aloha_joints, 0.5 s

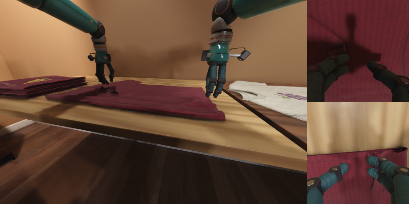R joints 114 43 -82 73 -81 87 55, 579 -81 51, -8 0 -100, -100 1 8, 34, tips 0 -26 145, 12 25 146, -12 25 147. L joints 114 62 -104 44 -64 74 3, 674 416 51, 9 -1 -100, 100 0 9, 34, tips 0 26 146, 12 -25 147, -12 -25 147. Torso joints 389. Base. Head 15 22. Camera 185 24 151, 90 24 -37, 26 -97 0
[1.991, 1.082, -1.810, 0.765, -1.118, 1.287, 0.049, 0.27, 0.000, 0.026, 0.146, 0.012, -0.025, 0.147, -0.012, -0.025, 0.147, 1.982, 0.748, -1.424, 1.272, -1.407, 1.517, 0.951, 0.27, 0.000, -0.026, 0.145, 0.012, 0.025, 0.146, -0.012, 0.025, 0.147, 0.389, 0.000, 0.000, 0.000, 0.262, 0.384]

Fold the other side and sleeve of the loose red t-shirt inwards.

[2.016, 1.165, -1.826, 0.933, -1.147, 1.251, 0.136, 0.27, 0.000, 0.026, 0.146, 0.012, -0.025, 0.147, -0.012, -0.025, 0.147, 1.982, 0.748, -1.424, 1.271, -1.407, 1.517, 0.951, 0.27, 0.000, -0.027, 0.145, 0.012, 0.025, 0.146, -0.012, 0.025, 0.147, 0.389, 0.014, 0.004, -0.004, 0.262, 0.383]
